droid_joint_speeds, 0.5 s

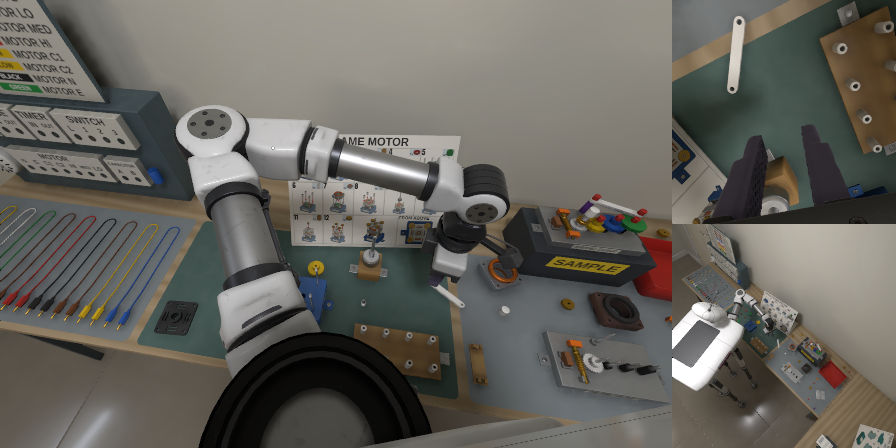R joints -22 100 90 134 83 83 7, 479 -247 163, 0 -1 -100, -87 49 0, 28. Torso joints 681. Base. Head -9 52. Camera 244 -11 665, 61 -9 -79, -15 -99 0

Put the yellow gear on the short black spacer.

[-0.80, -0.04, -0.13, 0.02, -0.06, 0.10, 0.93, 0.75, 0.000, 0.000, 0.000, 0.000, 0.00, 0.00]
